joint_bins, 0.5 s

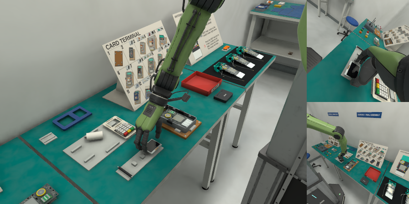R joints -60 46 80 18 37, 69 -436 855, -1 0 -100, 98 18 -1, 62, tips 15 8 124, 24 85 126, 7 85 125, -10 40 66. Torso joints 916. Base. Camera 455 33 1443, -53 -63 -57, -76 65 0

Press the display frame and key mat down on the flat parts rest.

127 128 129 128 128 166 128 128 128 128 128 128 128 128 128 128 128 128 135 128 128 128
